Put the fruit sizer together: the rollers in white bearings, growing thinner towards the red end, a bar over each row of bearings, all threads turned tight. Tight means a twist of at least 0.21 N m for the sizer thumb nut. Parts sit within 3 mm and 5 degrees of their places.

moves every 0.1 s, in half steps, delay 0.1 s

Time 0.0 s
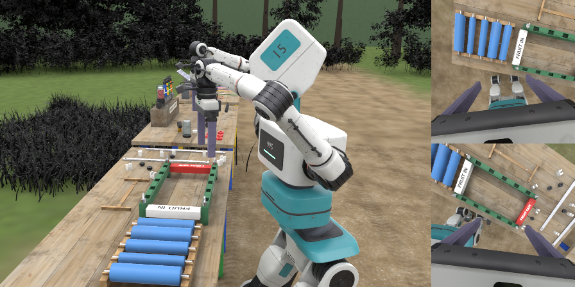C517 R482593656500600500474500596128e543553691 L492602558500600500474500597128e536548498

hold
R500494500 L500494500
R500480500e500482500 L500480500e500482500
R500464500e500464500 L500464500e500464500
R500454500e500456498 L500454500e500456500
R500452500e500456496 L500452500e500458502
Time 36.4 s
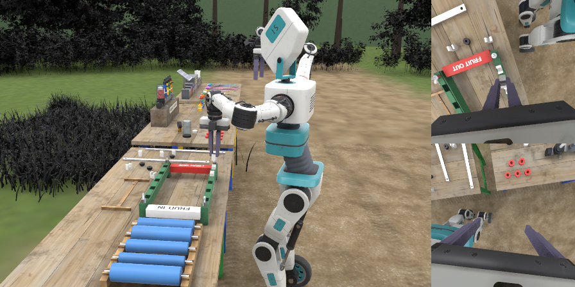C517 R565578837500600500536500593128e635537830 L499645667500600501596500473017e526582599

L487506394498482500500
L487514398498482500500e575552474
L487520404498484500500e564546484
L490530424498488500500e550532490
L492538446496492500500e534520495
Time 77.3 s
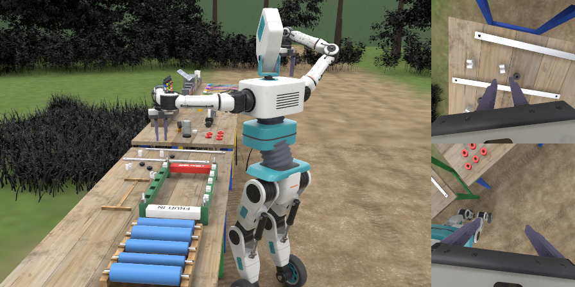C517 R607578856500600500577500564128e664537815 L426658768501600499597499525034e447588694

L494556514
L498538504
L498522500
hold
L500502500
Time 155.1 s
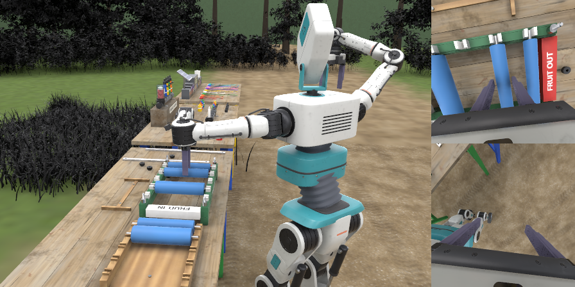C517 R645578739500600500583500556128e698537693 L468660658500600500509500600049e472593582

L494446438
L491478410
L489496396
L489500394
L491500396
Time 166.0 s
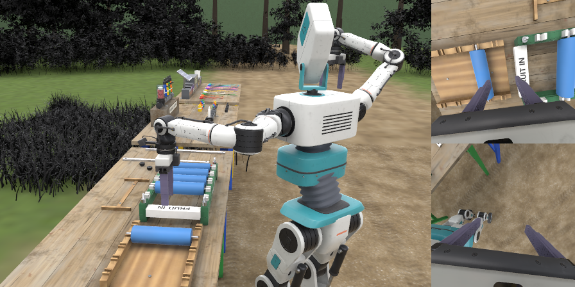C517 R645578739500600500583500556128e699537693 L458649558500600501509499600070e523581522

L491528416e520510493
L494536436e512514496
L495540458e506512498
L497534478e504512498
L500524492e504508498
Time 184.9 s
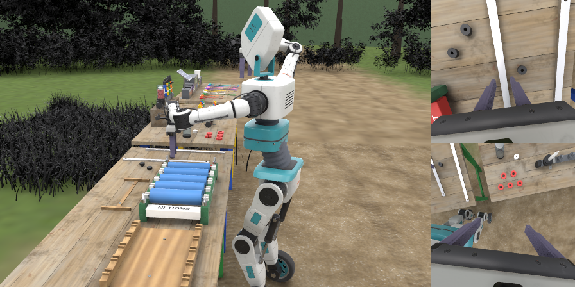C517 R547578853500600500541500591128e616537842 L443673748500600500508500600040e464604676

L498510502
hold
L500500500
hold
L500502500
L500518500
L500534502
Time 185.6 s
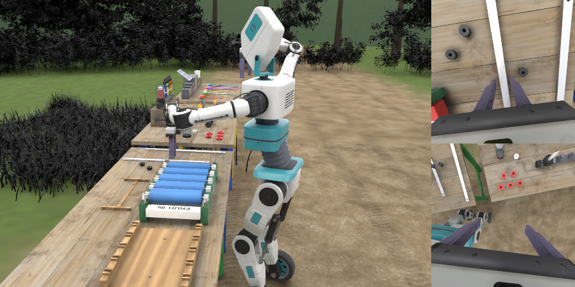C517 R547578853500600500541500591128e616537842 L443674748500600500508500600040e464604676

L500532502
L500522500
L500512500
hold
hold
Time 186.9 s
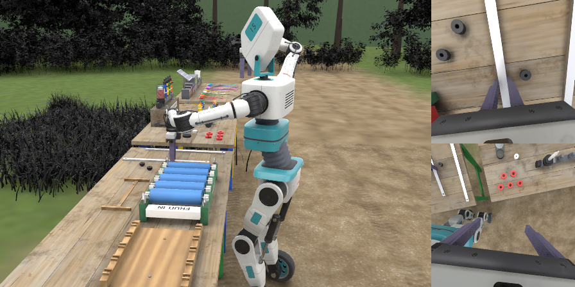C517 R547578853500600500541500591128e616537842 L443682748500600500508500600023e465607677

L500450500
L498422498500502500500
L500404492500504500500
L499398480500508502500e493450478
L499406462500512500500e497454464
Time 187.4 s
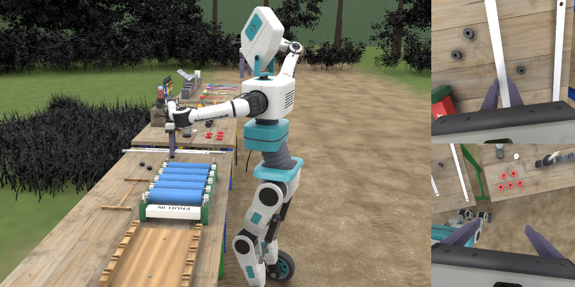C517 R546578853500600500541500591128e616537842 L443666748501600500509500600023e464601675

L500420440500518500500e502464446
L500436422500524500500e508472434
L499456408500528500500e515480421
L501476400498532500500e523490415
L501488396498532500500e531494413
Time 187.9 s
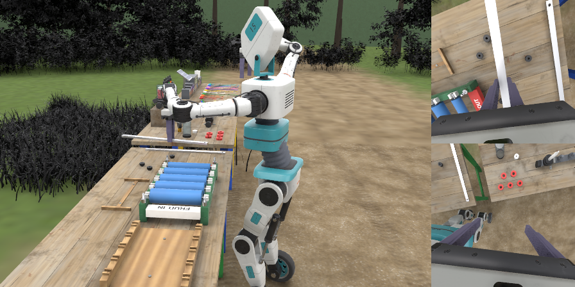C517 R547578853500600500541500591128e616537842 L443646730500600501529499596023e465592659

L501496396500532500500e537494415
L501500396500532500500
L499500396498532500500
L499498396498532500500
L501498396500534500500
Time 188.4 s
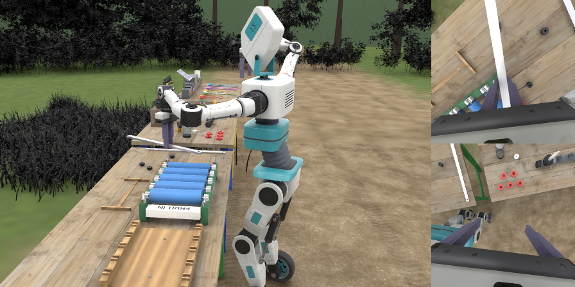C517 R547578853500600500541500591128e616537842 L443645701500600500558500581023e476591635

L501498396500534500500
L499498396500532502500
L499498396498532502500
L501498396498532500500
L501498396500532500500
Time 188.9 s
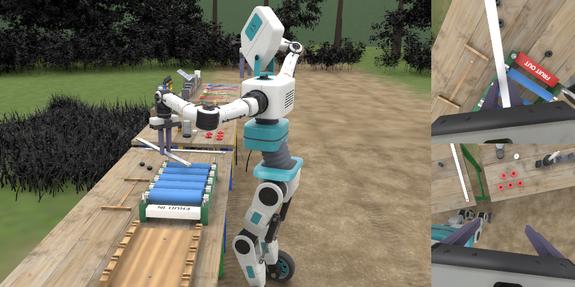C517 R546578853500600500541500591128e616537842 L443645674500600501579500561023e494589617

L499498396500534502500
L499498396498534502500
L501498396498532500500
L501498396500532500500e543496481
L499498396500534500500e539500483
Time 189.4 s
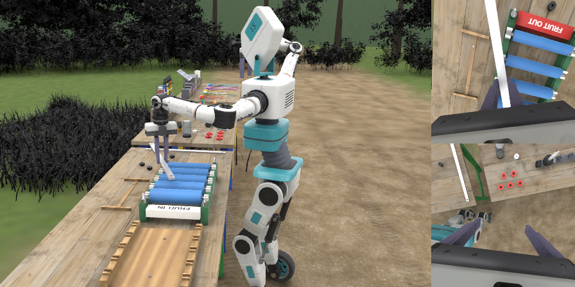C517 R547578853500600500541500591128e616537842 L443645642500600500596500529023e509585608

L499498400500532502500e530498489
L499498406498530502500
L501500420498526500500
L500500438500520500500
L499502456500514500500
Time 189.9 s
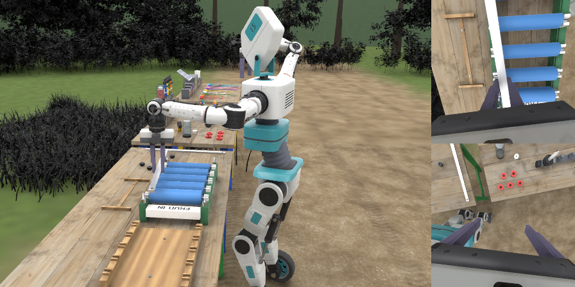C517 R547578853500600500541500591128e616537842 L443645616500600500600500499023e517584605

L499502472498508500500
hold
L502498498
hold
L500498500502500500500
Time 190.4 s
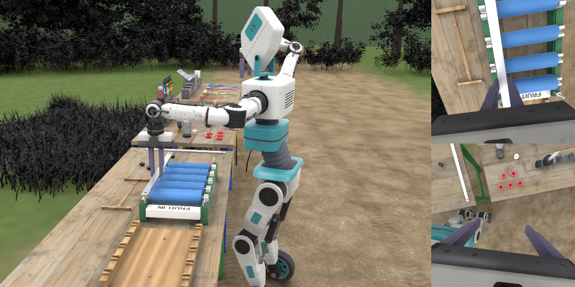C517 R547578853500600500541500591128e616537842 L443646609500600499600500492023e517584605

hold
hold
L500498502
hold
L500498502
L500498504
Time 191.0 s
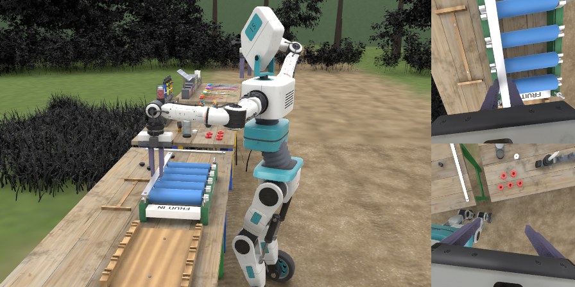C517 R547578853500600500541500591128e616537842 L443646609500600500600500492023e517584605

hold
hold
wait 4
L495498518
L489498540
L486500552
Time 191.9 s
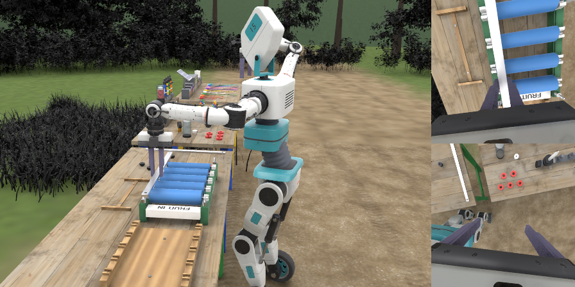C517 R547578853500600500541500591128e616537842 L442646610500600500600500492023e517584605

L484500557
L484500559502502500500
L484500555
L487510542
L493520526
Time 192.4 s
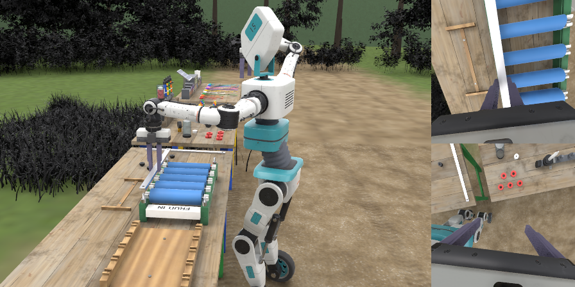C517 R547578853500600500541500591128e616537842 L438647626500600500600500491023e510586608

L498522512
L500518504
L500508500
hold
hold
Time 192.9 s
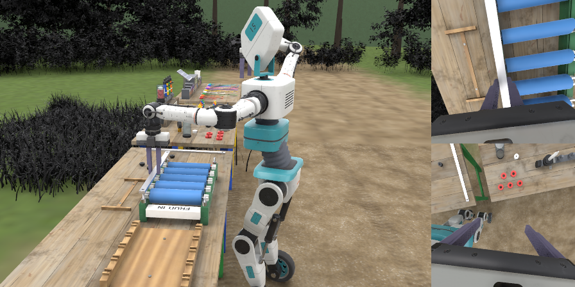C517 R547578853500600500541500591128e616537842 L437652629500600500600500491023e509586608

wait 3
L500504500
L502508500
L502510500500498500500
L500508500
L500508502
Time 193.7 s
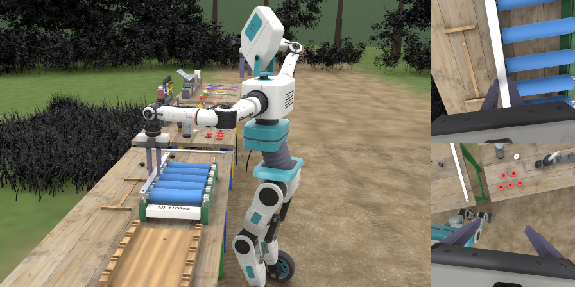C517 R546578853500600500541500591128e616537842 L437653629500600500600500491023e509586608

L500510502
L500510500
L500508500
L500508502
L500508502
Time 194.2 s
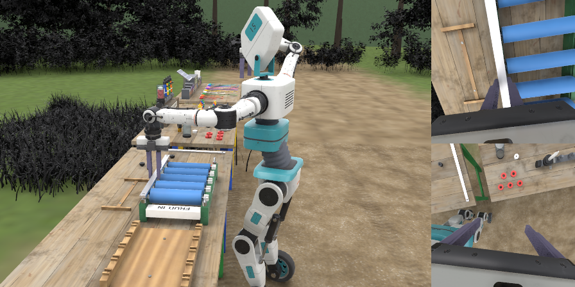C517 R547578853500600500541500591128e616537842 L437656629500600500600500492023e509586608

L502510500
L502510500
L500506500
hold
hold
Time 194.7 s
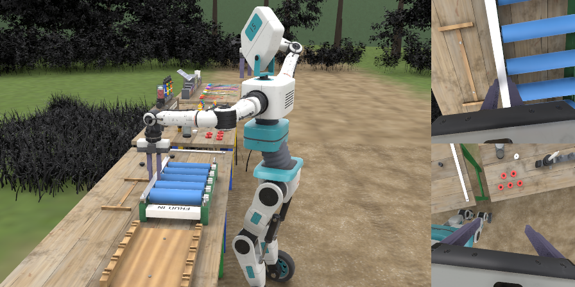C517 R547578853500600500541500591128e616537842 L437659629500600500600500492023e509586608

L500502500500500500511
hold
hold
hold
hold
L502484504
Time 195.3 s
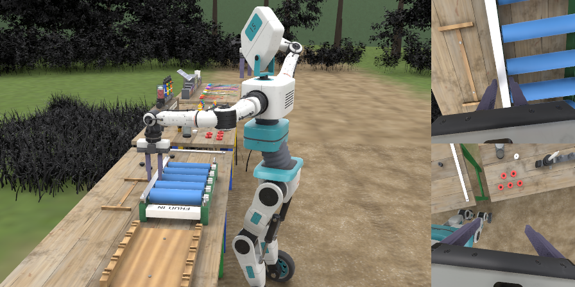C517 R547578853500600500541500591128e616537842 L437659629500600500600500492034e509586608

L504462512500496500506
L511452538500488500500
L522456567500482500500
L529470589500476500500
L533486597500472500500
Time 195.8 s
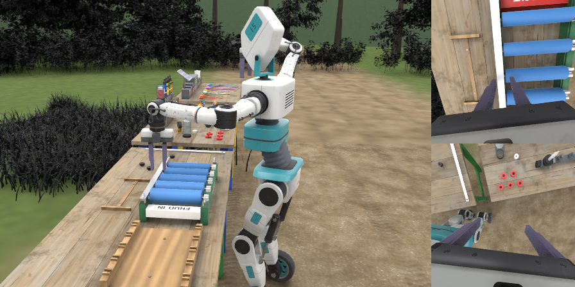C517 R547578853500600500541500591128e616537842 L441650640500600500600500503040e509586608

L533496601500472498500
L533500601502472498500
L533500601502472500500
L535500601502472500500
L533500601502472498500e447508532
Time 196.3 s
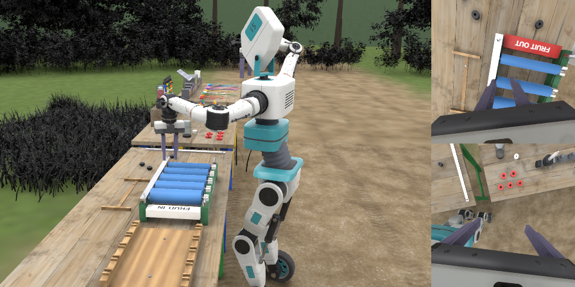C517 R547578853500600500541500591128e616537842 L450648668499600500596501529040e501588612

L533500601500472498500e439508542
L533500601500472500500e439506546
L533502601502470500500
L533500601502470498500
L535500601502472498500
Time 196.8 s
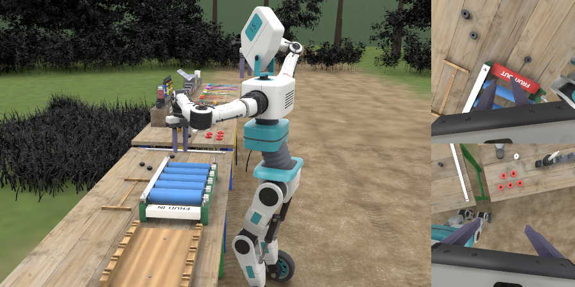C517 R547578853500600500541500591128e616537842 L458648694499600499586501551040e485590624

L533500601502472500500
L533500601500472500500
L533500601500472500500e449502596
L533500601502470500500e459500593
L535500601502470500500e467504595
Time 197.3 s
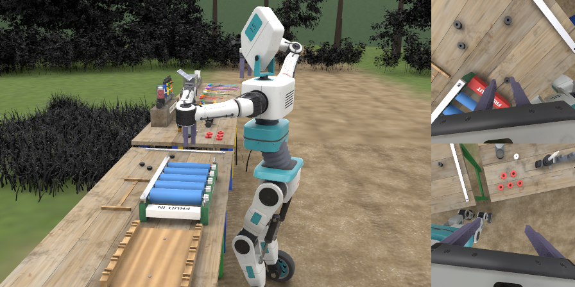C517 R547578853500600500541500591128e616537842 L469648725500600499567501574040e469592648

L535500601502472500500e473502603
L533502601502472500500e481500603
L531500601502472500500
L533498601502472500500
L535500601502472500500
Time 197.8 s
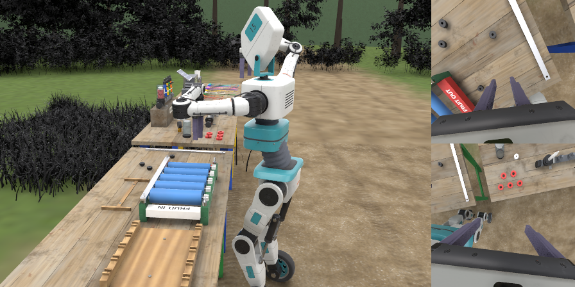C517 R547578853500600500541500591128e616537842 L478649753500600499544501590040e462593678

L533504601502472500500
L533508599502472500500
L531518595502474500500
L529532587502476500500e531510581
L522544567502482500500e526512557
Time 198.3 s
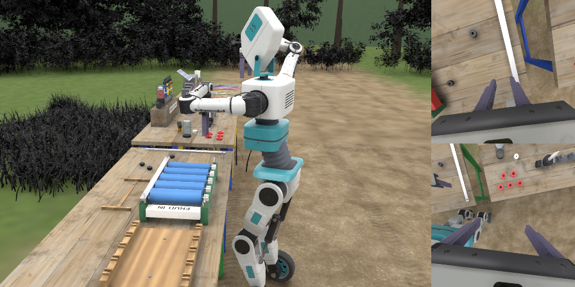C517 R547578853500600500541500591128e616537842 L488651780500600499519501598040e467593706

L513550544502488502500
L505544524502494502500
L500532510502498500500
L500518502
hold
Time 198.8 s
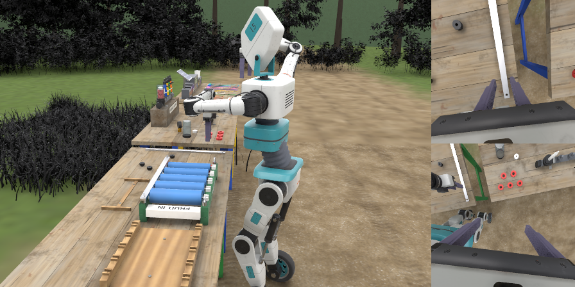C517 R547578853500600500541500591128e616537842 L490662789500600499511501599040e472598716

hold
hold
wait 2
L500500498
hold
L500502498
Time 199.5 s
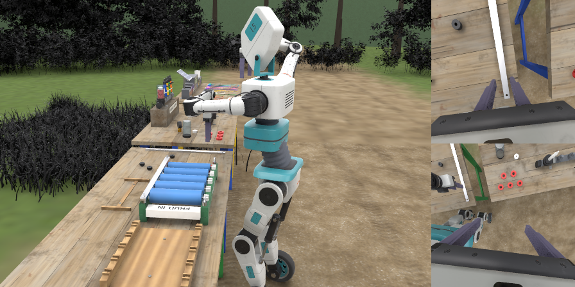C517 R547578853500600500541500591128e616537842 L490663789500600500511500599040e472598716

hold
hold
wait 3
L482504503
L462510505
L444518508
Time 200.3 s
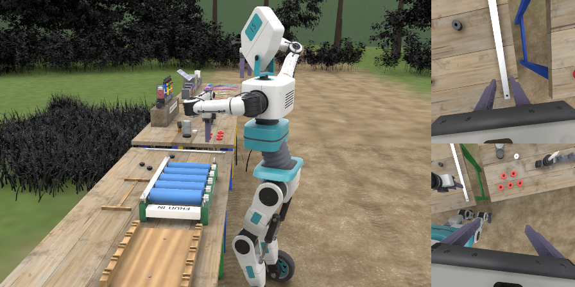C517 R547578853500600500541500591128e616537842 L489663789500600500511500599040e472598716

L432522510
L430524510
L434524510
L448526508
L464526505
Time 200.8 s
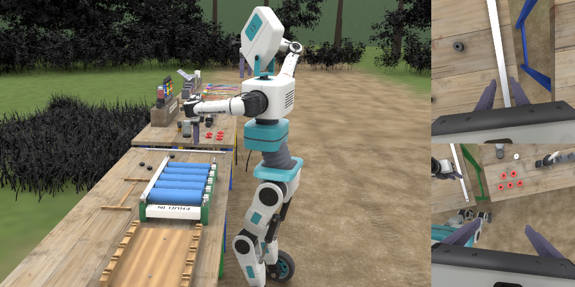C517 R547578853500600500541500591128e616537842 L471669791501600499511500599040e473600716

L480522503
L492518502
L496510500
hold
hold
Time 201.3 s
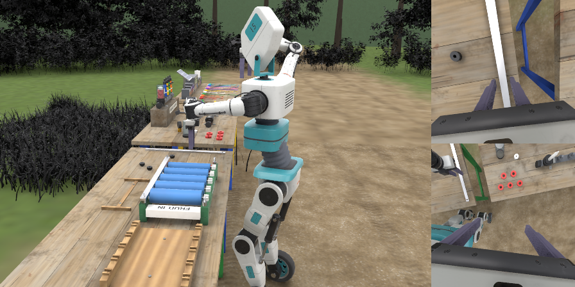C517 R547578853500600500541500591128e616537842 L466675792500600500511500599040e474603717

hold
L502516500
L502534500
L502534500e504510502
L500524500
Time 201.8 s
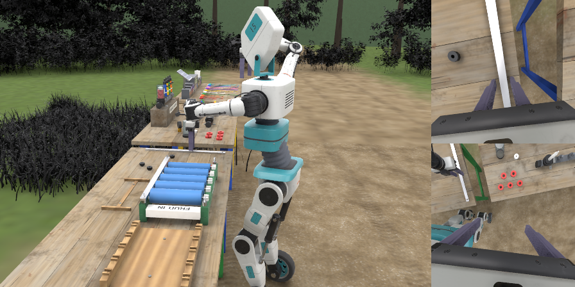C517 R547578853500600500541500591128e616537842 L466678792500600500511500599040e474605717

L498512500500498500500
hold
hold
L502500500500500500460
hold
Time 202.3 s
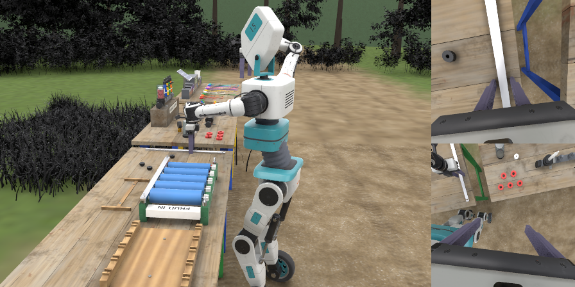C517 R547578853500600500541500591128e616537842 L466681792500600500511500599040e475605718

hold
hold
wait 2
L500496500
L500476500
L498448500
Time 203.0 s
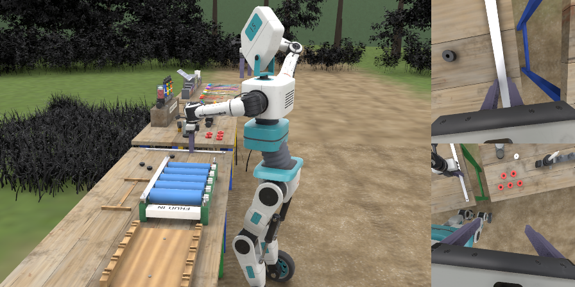C517 R546578853500600500541500591128e616537842 L466681792500600499511501599023e475605718

L498422498
L500404492500502502500
L501398480500506500500e481450477
L501402464500510500500e477452463
L500418442500514500500e472462443
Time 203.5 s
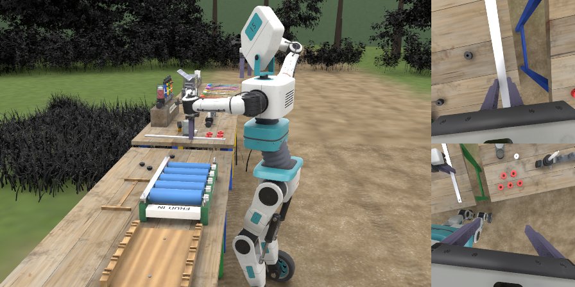C517 R547578853500600500541500591128e616537842 L466657788500600500514500599023e471596714

L502436422500518500500e470474427
L501458406500522500500e471486413
L503478398498524500500e477496407
L503492394498524498500e483496399
L505500394498524498500e491506400
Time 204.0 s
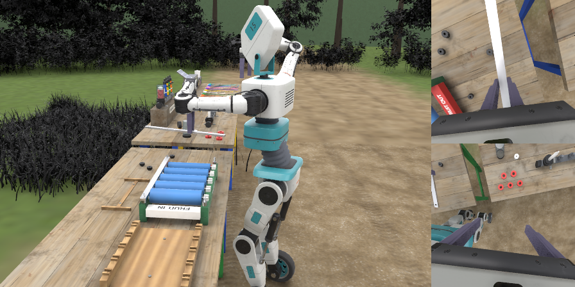C517 R546578853500600500541500591128e616536842 L466645767499600501531499595023e463589693

L505500394498524500500e499510398
L505500394498524500500e505502398
Re498504498 L507502392498524500500e515502395
L507498394498524500500e523502393
L507498394500524500500e533498393
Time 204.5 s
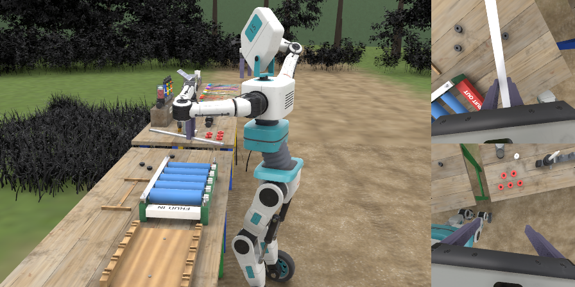C517 R546578853500600500541500591128e616537842 L468645735499600501554500584023e464591664

L509502394498524498500e539500399
L509500396498524498500e549500398
L509498396498526500500e559496402
L509498394500524500500e573490400
L511500396500524500500
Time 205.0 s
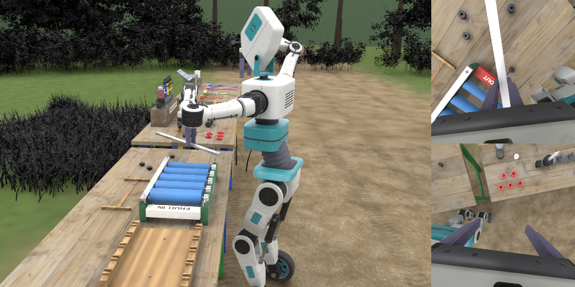C517 R546578853500600500541500591128e616537842 L470645706500600500574500568023e477590635

L511500396498524500500
L511498396498524500500
L513498396500524500500
L515498395500524500500
L515498395498522502500e613488454
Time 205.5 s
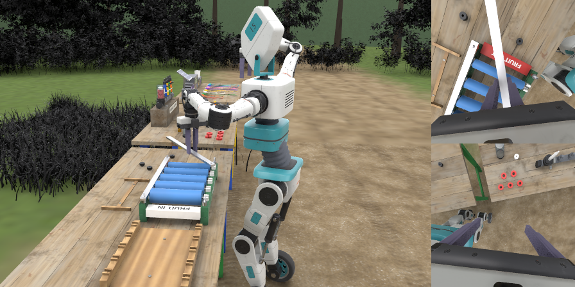C517 R547578853500600500541500591128e616537842 L474645676500600501588499548023e504586611

L515498395498524502500
L515498395498524500500
L515498395498524500500
L517498397500524500500
L519498397500524500500e586498501
